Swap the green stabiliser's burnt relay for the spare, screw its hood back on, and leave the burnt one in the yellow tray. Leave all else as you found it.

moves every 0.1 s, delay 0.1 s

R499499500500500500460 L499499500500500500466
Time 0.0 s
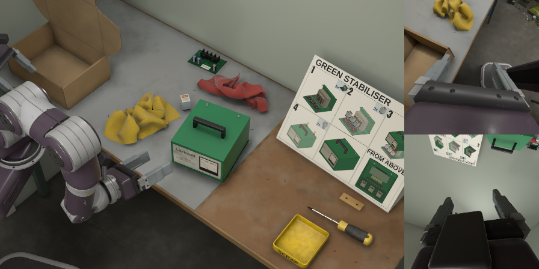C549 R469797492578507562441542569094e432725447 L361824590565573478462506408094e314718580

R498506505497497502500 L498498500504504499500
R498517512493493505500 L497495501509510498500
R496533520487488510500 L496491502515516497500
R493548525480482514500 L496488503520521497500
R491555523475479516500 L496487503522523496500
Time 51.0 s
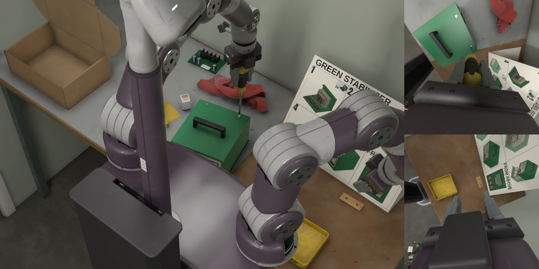C549 R598803480484587548576480562054e569698435 L525805569500600500591500541033e494700528

hold
hold
L499502500
L498505500500495500500
L498503499500475500500
L498500498500453499500
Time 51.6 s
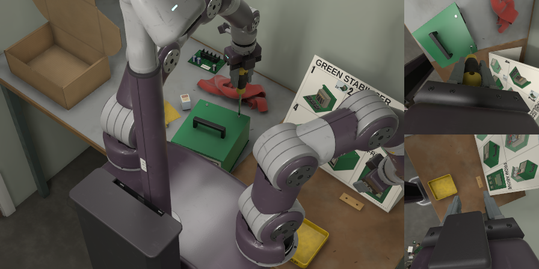C549 R598803480484587548576480562054e569698435 L525806569500600500590500544033e494701529

L497500498500444499500
L498499498499443499500
L498499498499441499500
L499499497499441499500
L499499497499442499500
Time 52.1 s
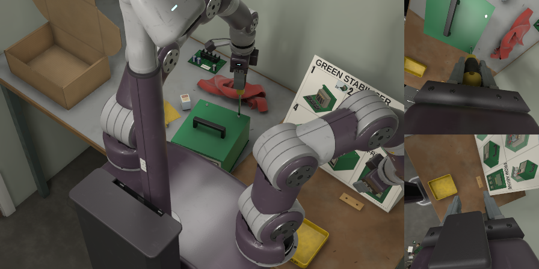C549 R598803480484587548576480562054e569698435 L524806569500600500510500599033e493700528

L499499497499442499500
Re501500500 L500499497499442499500e499504499
L500500497498442499500
L500500498498442499500
L501500498499442498500
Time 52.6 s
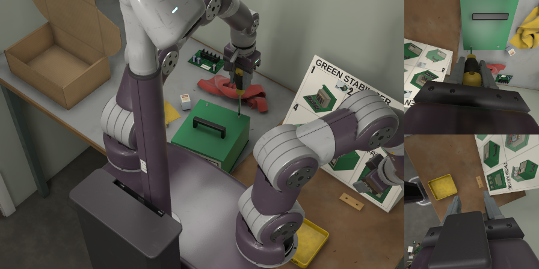C549 R598804480484587548576480562054e569698435 L524806568499600501422499562033e493701527

L501500498499442499500
L501500498499441499500
L501500499499442499500
L501500499499443499500
L501500500499442498500
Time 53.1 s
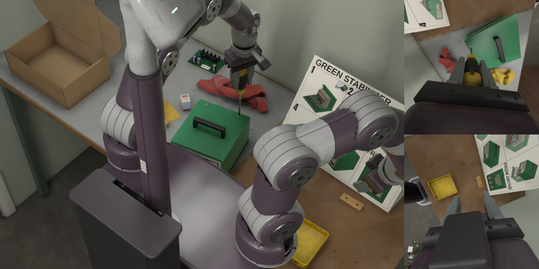C549 R598803480484587548576480562054e569698435 L525806568499600500415500447033e494701527

L500500500499441498500
L500500500499442499500
L500500501499441499500
L500500501500441499500
L499500500500446499500
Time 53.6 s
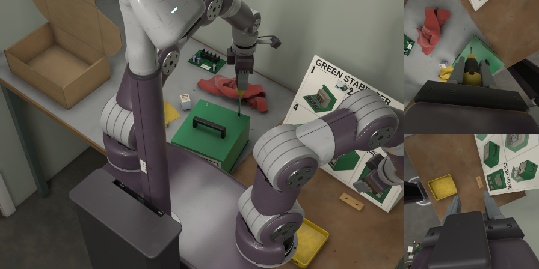C549 R598803480484587548576480562054e569698435 L526806568500600500510500401033e494702528

L499500500500467499500
L499500500500489499500
hold
hold
L500497500499496500500
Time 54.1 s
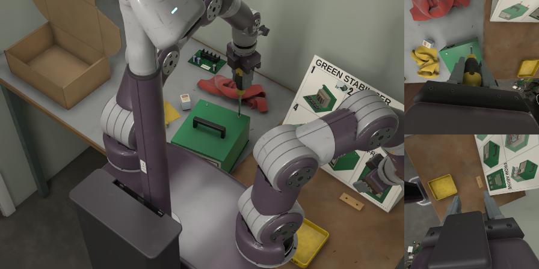C549 R598803480484587548576480562054e569698435 L526806569500600501559501419033e494701528

L499493500499493500500
L499490499500494500500
L499489499500500500500
L499491499500521500500
L498495499501543500500
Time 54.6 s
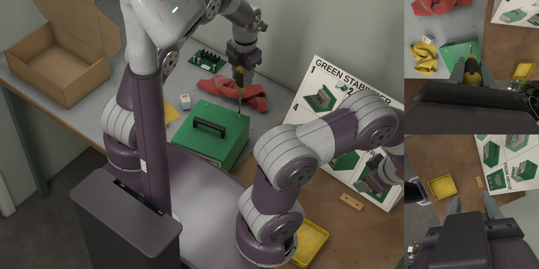C549 R598803480484587548576480562054e569698435 L526803569500600500564500423033e493700527

L496497499501552500500
L495496500500553500500
L493496501500553501500
L491496501500553501500
L490497502500554500500
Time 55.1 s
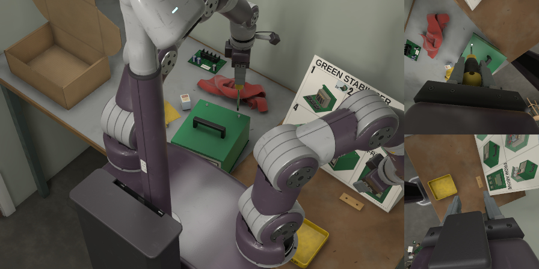C549 R598803480484587548576480562054e569698435 L524801569500600500476500403033e492698527

L489497503500555500500
L488497503501554501500
L487497504501554501500
L487497504500554501500
L486497504500554501500
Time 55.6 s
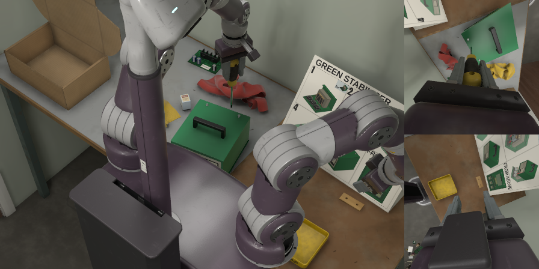C549 R598803480484587548576480562054e569698435 L518800571500600500404500471033e488696527

L486498505501554501500
L486498506501554501500
L486498506500554501500
L486498506500553501500
L487499507501554501500
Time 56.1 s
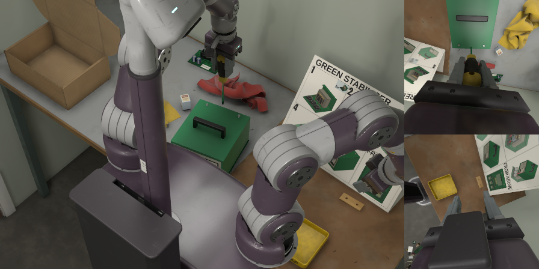C549 R598803480484587548576480562054e569698435 L511799574500600499427500568033e485696529

L488499506501554500500
L488499506500554501500
L489499506501554501500
L490500505501554500500
L491500504501554501500
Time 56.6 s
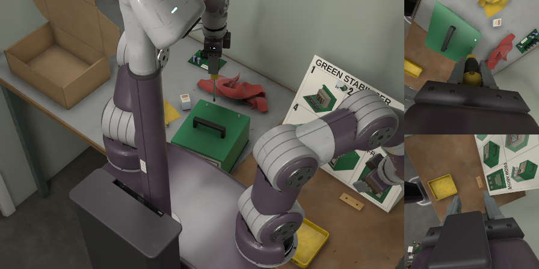C549 R598803480484587548576480562054e569698435 L505799578500600500521500598033e482696531

L492500504501554501500
L493501504500554501500
L495501503500554500500
L496501501501552500500
L497501500501540500500
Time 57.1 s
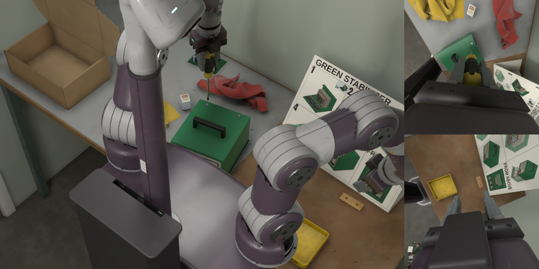C549 R598803480484587548576480562054e569698435 L501800581499600500591501541033e480697533

L498501500500526500500
L499500499500513500500
hold
hold
L500505501
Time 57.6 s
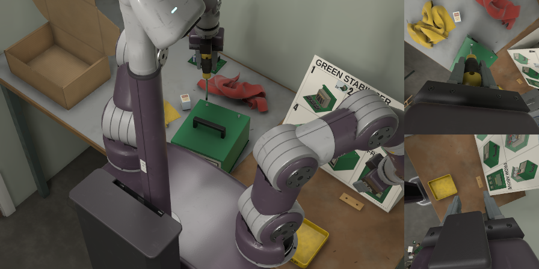C549 R598803480484587548576480562054e569698435 L501801581500600500599500488033e479697533

L501511502
L501511501
L500506500
L499505499
L499504499
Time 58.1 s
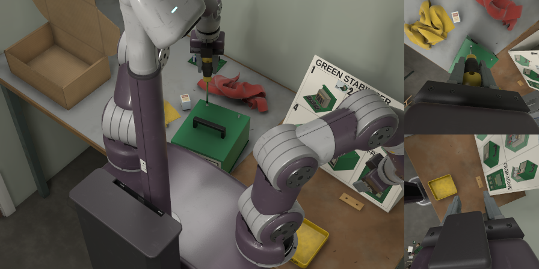C549 R598803480484587548576480562054e569698435 L501806582500600500599500488033e480700535

L499503499
L500501499500496500500
L499502499500476500500
L498502499499454499500
L497501499499445499500
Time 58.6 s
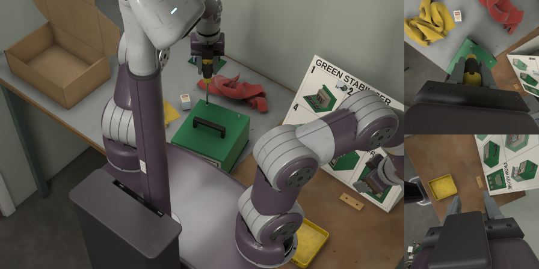C549 R598803480484587548576480562054e569698435 L501807582500600500600500504033e481701536

L498501498499442499500
L498502498500442499500
L498502497500442499500
L498501497499443499500
L499501497499442499500
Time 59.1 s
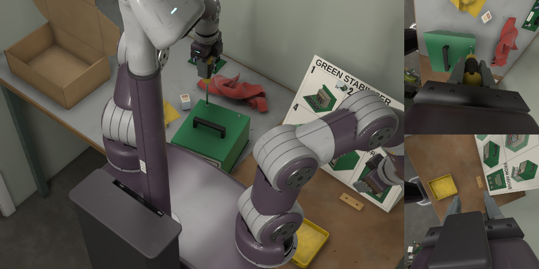C549 R598803480484587548576480562054e569698435 L500807582500600500553500585033e480701535

L499501497499442499500
L499501497499443499500
L499501497499443499500
L500501497499443499500
L500501497499442498500
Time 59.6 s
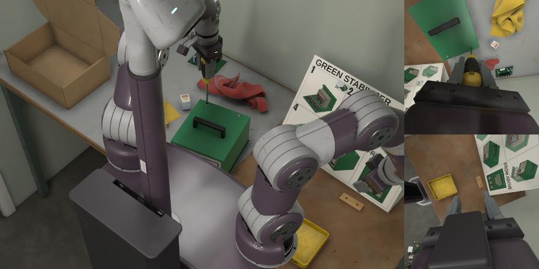C549 R598803480484587548576480562054e569698435 L500807581499600501440499580033e480701535

L500501498499443498500
L501501498499442498500
L502501498499442499500
L502501498499442499500
L501501499500443498500
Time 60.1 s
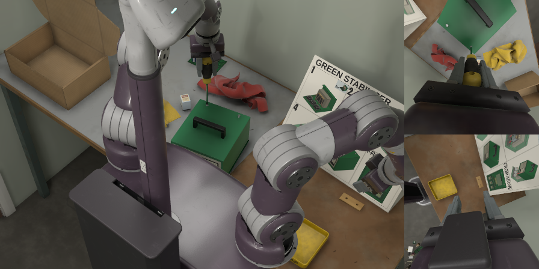C549 R598803480484587548576480562054e569698435 L501807580500600500400500494033e481701535

L500501499500443498500
L500501500500442498500
L500501500499442499500
L500501501499443499500
L500501500500443499500
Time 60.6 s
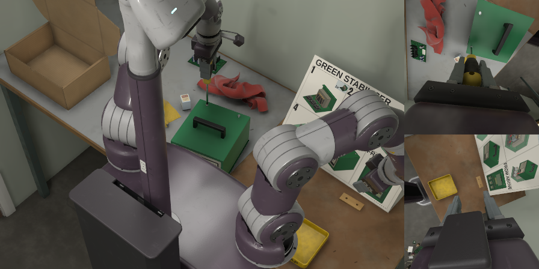C549 R598803480484587548576480562054e569698435 L502807581500600500470500405033e481701535

L499501500500442499500
L499501500500442499500
L499501501500446499500
L499501500500467499500
L499501499500489499500
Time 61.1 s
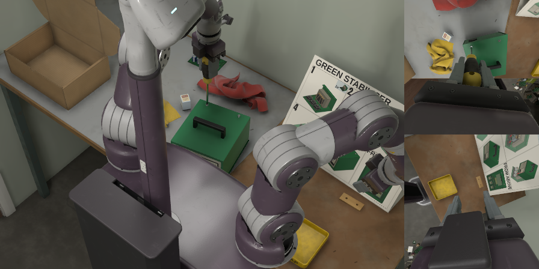C549 R598803480484587548576480562054e569698435 L502807582499600500570501428033e481701535

hold
hold
L499498499500502500500
L499495499500507500500
L500494498500527500500
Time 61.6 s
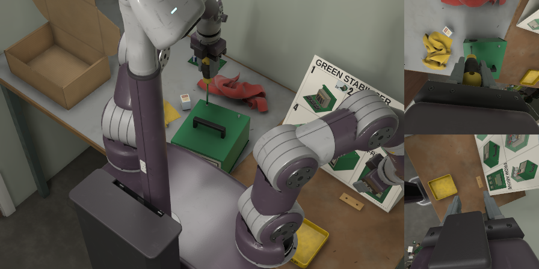C549 R598803480484587548576480562054e569698435 L502807582500600500576501435033e481701535

L500496498500547500500
L499498497500556501500
L499499497500558501500
L499499498500558500500
L499499498500558500500
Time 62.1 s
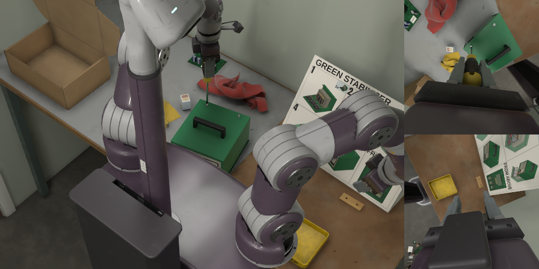C549 R598803480484587548576480562054e569698435 L502806581500600500503500400033e481700534

L498499498500558501500
L498499498500558501500
L498499498500557500500
L497499498500558500500
L497499499501558501500
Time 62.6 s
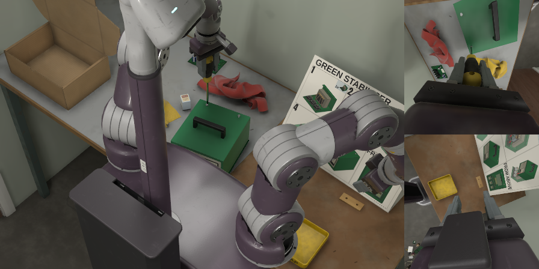C549 R598803480484587548576480562054e569698435 L501806580500600500412500453033e480700534

L498499500501558501500
L498499500500558501500
L498499500500558501500
L498499500500558501500
L498499500501558501500
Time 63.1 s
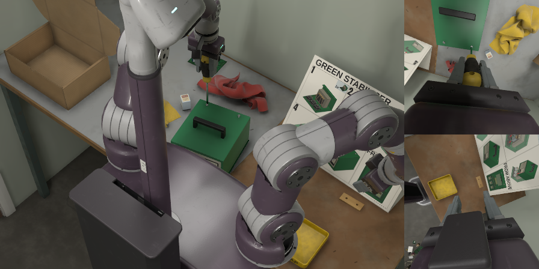C549 R598803480484587548576480562054e569698435 L500806581500600500419500559033e480700535

L499499501501557500500
L499499501500558500500
L499499501500558501500
L500499501501558501500
L501498501501557500500
